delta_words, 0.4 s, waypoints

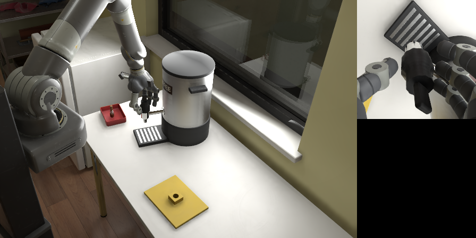R -127 969 1357, 12 99 4, 51 -10 86, 52, tips 0 -38 176, 30 36 178, 0 37 178, -30 36 177. Camera 1163, 2 61 79, 100 -3 0

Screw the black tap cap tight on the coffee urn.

R right 1 tipnear 6 ccw 48 tipright 1 open 1t500500500i500500500m500500500r500500500
